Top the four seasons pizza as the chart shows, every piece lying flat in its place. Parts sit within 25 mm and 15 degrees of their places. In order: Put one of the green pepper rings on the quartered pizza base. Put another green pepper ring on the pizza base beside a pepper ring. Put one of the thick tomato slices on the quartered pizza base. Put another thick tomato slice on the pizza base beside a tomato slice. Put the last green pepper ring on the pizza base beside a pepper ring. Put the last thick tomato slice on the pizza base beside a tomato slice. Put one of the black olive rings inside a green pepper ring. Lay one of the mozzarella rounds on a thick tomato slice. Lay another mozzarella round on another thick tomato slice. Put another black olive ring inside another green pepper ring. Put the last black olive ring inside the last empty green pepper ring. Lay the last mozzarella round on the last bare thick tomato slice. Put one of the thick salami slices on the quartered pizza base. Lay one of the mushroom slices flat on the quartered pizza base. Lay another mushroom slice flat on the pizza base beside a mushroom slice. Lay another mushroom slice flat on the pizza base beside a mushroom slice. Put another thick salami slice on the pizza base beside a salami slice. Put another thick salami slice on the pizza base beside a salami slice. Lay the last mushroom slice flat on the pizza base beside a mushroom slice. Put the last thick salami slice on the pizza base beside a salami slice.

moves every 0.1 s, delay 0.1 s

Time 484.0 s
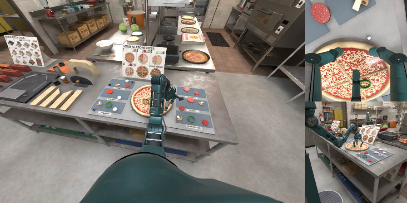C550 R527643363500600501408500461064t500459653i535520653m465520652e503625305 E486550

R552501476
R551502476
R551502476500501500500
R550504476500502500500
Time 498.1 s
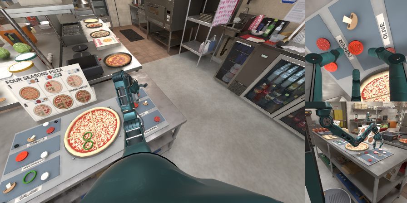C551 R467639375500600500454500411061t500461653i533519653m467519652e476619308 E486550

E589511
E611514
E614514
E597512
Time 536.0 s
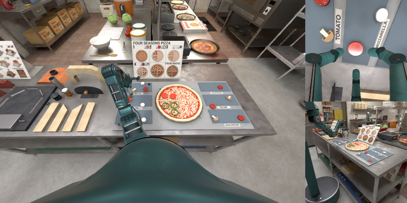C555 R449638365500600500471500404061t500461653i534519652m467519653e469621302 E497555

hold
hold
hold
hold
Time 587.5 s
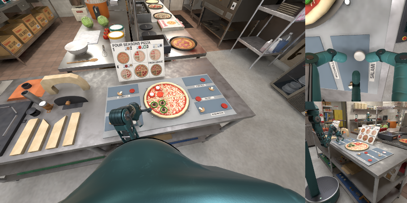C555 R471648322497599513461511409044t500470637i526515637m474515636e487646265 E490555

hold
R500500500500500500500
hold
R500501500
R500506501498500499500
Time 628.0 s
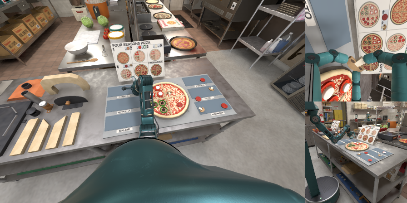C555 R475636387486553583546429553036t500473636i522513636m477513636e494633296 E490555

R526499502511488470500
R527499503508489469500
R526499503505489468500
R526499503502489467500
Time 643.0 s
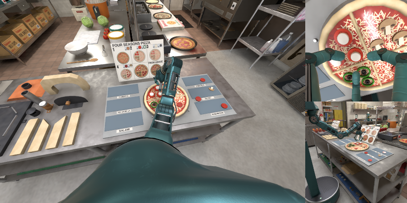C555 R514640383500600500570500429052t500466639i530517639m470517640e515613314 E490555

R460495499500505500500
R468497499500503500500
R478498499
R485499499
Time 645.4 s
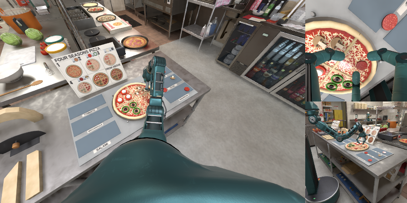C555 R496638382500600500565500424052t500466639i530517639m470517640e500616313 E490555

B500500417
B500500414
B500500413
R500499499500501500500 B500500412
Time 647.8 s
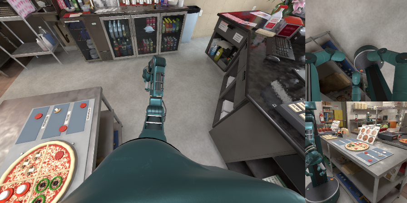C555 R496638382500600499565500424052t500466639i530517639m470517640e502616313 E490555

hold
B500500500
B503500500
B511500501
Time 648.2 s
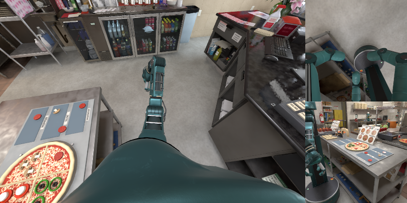C555 R495638382500600500565500424052t500466639i530517639m470517640e503616313 E490555

B521500503
B532500504
B543500505
B552500506
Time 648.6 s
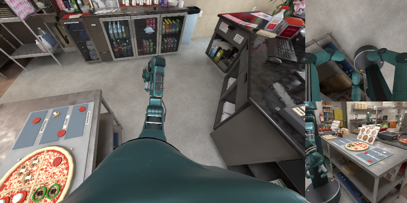C555 R495638382500600500565500424052t500466639i530517639m470517640e502616314 E490555

B558500507
B563501508
B567501508
B569500507
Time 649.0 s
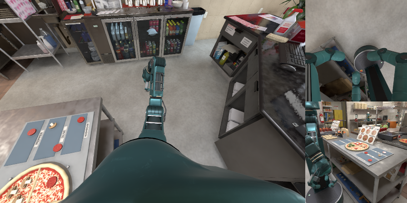C555 R495638382500600500565500424052t500466639i530517639m470517640e503616310 E490555

B570500506
B568501508
B564501508
B559500505
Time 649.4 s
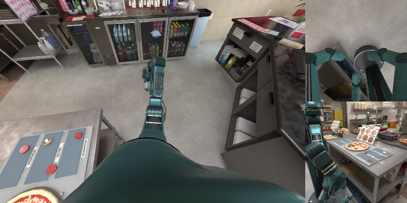C555 R495638382500600499565500424052t500466639i530517639m470517640e503616313 E490555

B552500504
B543500505
B533500505
B523500503
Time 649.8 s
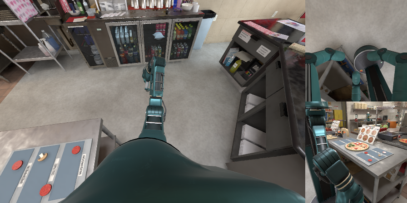C555 R495638381500600499565499424052t500466639i530517639m470517640e503616311 E490555

B512500501
B504500502
B500500508
B499500517
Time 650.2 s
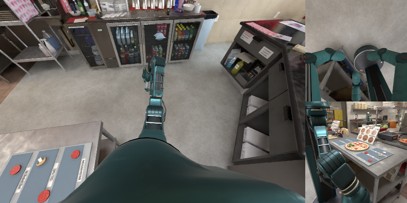C555 R495638382500600499565499424052t500466639i530517639m470517640e503616313 E490555

B499500526
R498501501 B500500534
B500500542
B500500549
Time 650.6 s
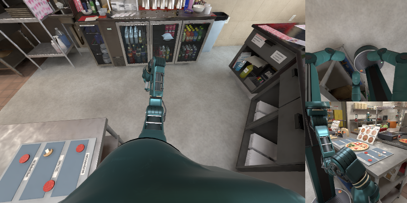C555 R495638382500600500565500424052t500466639i530517639m470517640e504616313 E490555

B500500556
R499499499 B500500563
B500500569
B500500574
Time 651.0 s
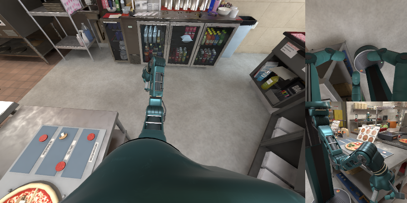C555 R495638382500600500565500424052t500466639i530517639m470517640e505616313 E490555

R499500500 B500500577
B500500580
B500500583
B500500585
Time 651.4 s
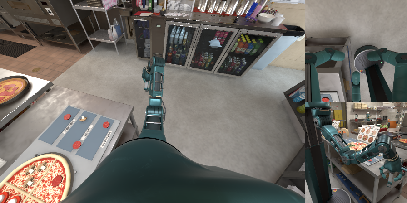C555 R495638382500600499565500424052t500466639i530517639m470517640e505616313 E490555

B500500586
B500500586
B500500585
B500500583
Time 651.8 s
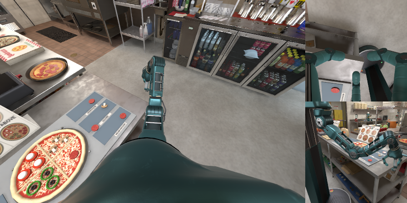C555 R495638382500600499565499424052t500466639i530517639m470517640e502616313 E490555

B500500581
B500500577
B500500572
B500500567
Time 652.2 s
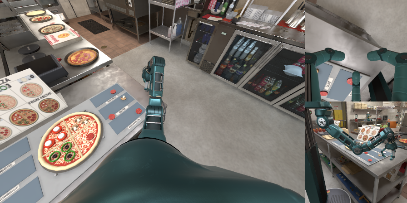C555 R495638382500600499565499424052t500466639i530517639m470517640e505616313 E490555

B500500561
B500500555
R501500500 B500500548
B500500540
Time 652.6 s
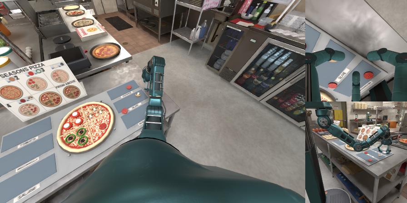C555 R495638382500600499565499424052t500466639i530517639m470517640e504616313 E490555

R501500500 B500500532
R501500500 B500500524
B500500515
R502500500 B500500507
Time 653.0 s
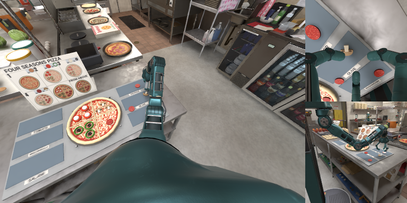C555 R495638382500600500565500424052t500466639i530517639m470517640e503616313 E490555

hold
hold
hold
E507500
E529500
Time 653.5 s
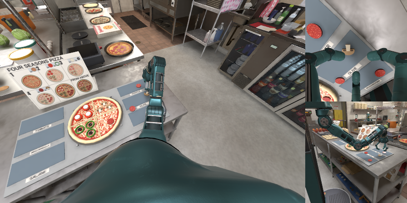C555 R495638382500600499565500424052t500466639i530517639m470517640e503616313 E490555

E561500
E592500
E610500
E608500
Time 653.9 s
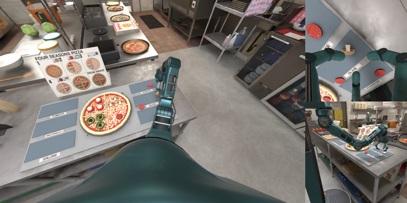C555 R524638380500600500549500413052t500466639i530517639m470517640e518616311 E501555

E586500
E553500
hold
hold
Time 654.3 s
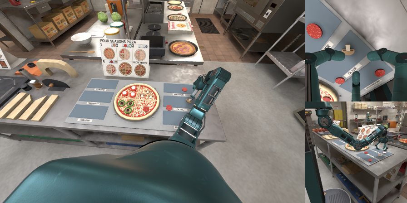C555 R576638361500600500515500401052t500466639i530517639m470517640e545616299 E522555

hold
hold
hold
hold
R498500494
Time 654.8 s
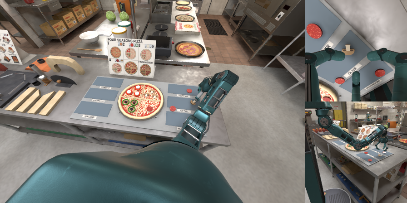C555 R583638356500600500509500400052t500466639i530517639m470517640e548616297 E525555

R496501487
R493504476
R491507466500499500500
R489510457
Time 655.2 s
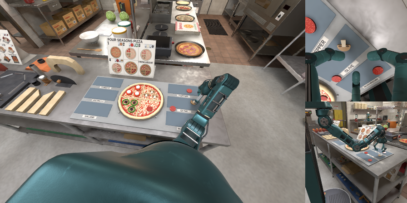C555 R580639349500600500509500400052t500466639i530517639m470517640e547620293 E525555

R488512453
R488513451499499500500
R488514454
R489514461500500500500
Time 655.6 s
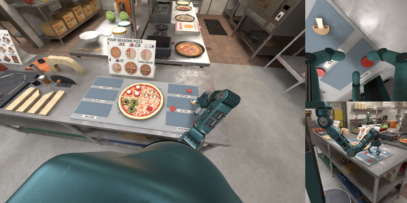C555 R576644330501600500510500401052t500466639i530517639m470517640e543631282 E525555

R491513469
R495511479
R498510488499500501500
R499506495499500501500
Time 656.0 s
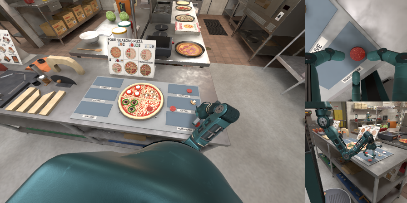C555 R573649319501600501510501401052t500466639i530517639m470517640e538638272 E525555

hold
hold
hold
R500506500
R499513501
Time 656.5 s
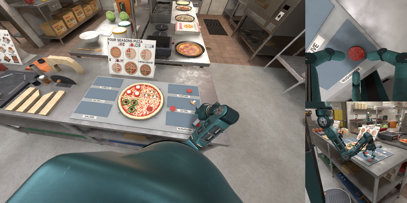C555 R572650318500600500510500400052t500466639i530517639m470517640e537638271 E525555

R499519501
R499521500499500500500
R499517500
R499512500
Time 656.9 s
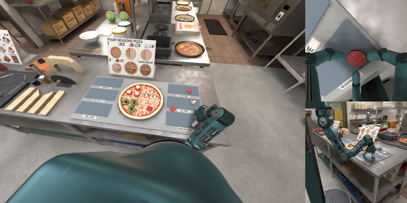C555 R572657318500600500510500400052t500466639i530517639m470517640e534640268 E525555

hold
R500504500t500500501
Rt500506498i496498498m504497498
hold
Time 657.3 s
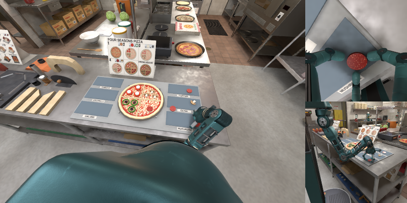C555 R572659318500600500510500400052t500466639i529517639m470517639e533641268 E525555

R500504500t500504498i496498498
Ri497498499m504498499
Ri496497500m504497500
hold
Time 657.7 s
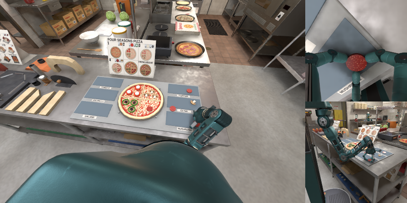C555 R572660318500600499510499400042t500471636i525515636m475515636e532641267 E525555

Rt500505500i501500500m499500500
Rt500503499i498499499m502499499
Rt500504498i495497497m505497497
hold
R500499500
R500495500
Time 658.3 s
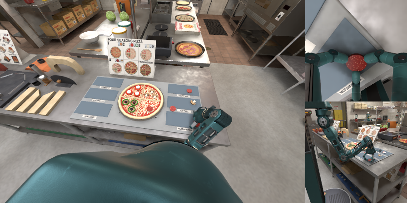C555 R572660318500600499510499400038t500473636i524514636m477513636e532641267 E525555

R500488500
R500482500
R500481500
R500485500
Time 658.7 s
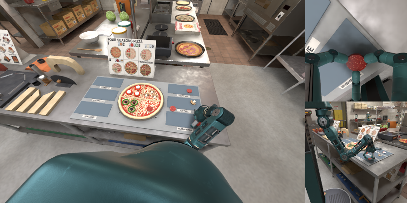C555 R572656318500600499510499400037t500473636i523513636m477513636e534640269 E525555

R500491500
R500496500
hold
hold
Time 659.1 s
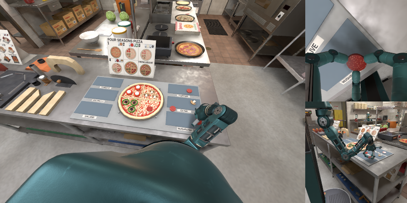C555 R572651318500600499510499401037t500473636i523513636m477513636e536639270 E525555

hold
R495496503501498499500
R489493506503496498500
R479492510504492497500
R471492514505489496500
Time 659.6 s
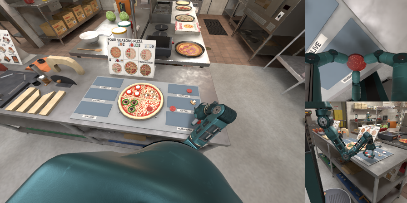C555 R570650319501600501513501401037t500473636i523513635m477513636e535639271 E525555

R464493518505486496500
R462494520504484497500
R461496520503483498500
R460498521503482499500t500503499
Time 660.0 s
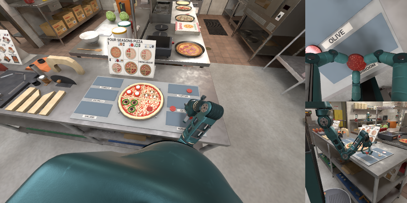C555 R556647326506599509532506405037t500473636i523513635m477513636e530640273 E525555

R459498521502482500500
R459499521501482500500
R459499522501482500500i496498499
R458500523500482500500i496498499
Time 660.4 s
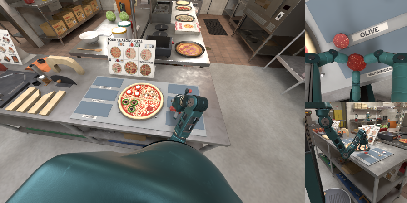C555 R541646334505599512552508415037t500473636i523513635m477513636e524640277 E525555

R458501523499483500500
R457502523498483501500
R458503523497483501500
R459505522495484501500
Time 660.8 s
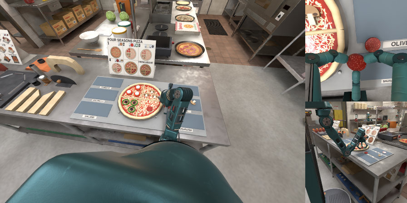C555 R521646345502599512574506433036t500473636i523513636m477513636e518638284 E525555

R463508520495487501500
R468511517495489500500
R480515511496493500500
R490519505497497501500
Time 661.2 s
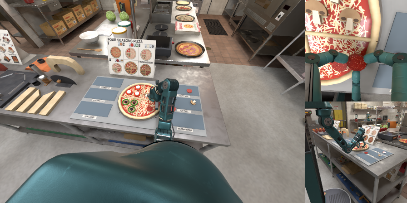C555 R505650353500600504586502449036t500473636i523513636m477513636e513635292 E525555

R497517502498499501500
R500512500t500502499i497499499m503499499
R500506500t500501500i499500500m501500500
R500502500500500500500t500499500i501500500m499500500
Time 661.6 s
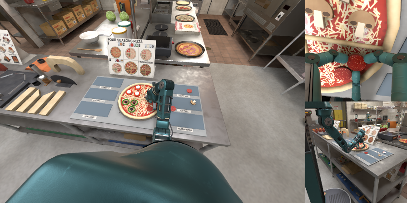C555 R503656355500600501588501452037t500473636i523513636m477513636e511635291 E525555

Rt500498500i501501500m499501500
Rt500498500i502501500m498501500
Rt500497500i502501500m498501500
Ri502501500m498501500
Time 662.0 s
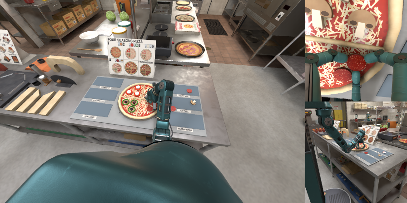C555 R503657355500600500588500452040t500471636i524514636m476514636e511635291 E525555

Ri502501500m498501500
hold
hold
R500493500
R502486499t500497502i503502503m497502503
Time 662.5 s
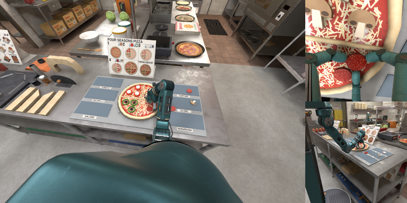C555 R503657355500600501588501452045t500469636i527515637m474515636e511635291 E525555

R511480497502503500500t500496503
R522478495504507500500t500497503
R535483492504511500500
R544490490503514500500
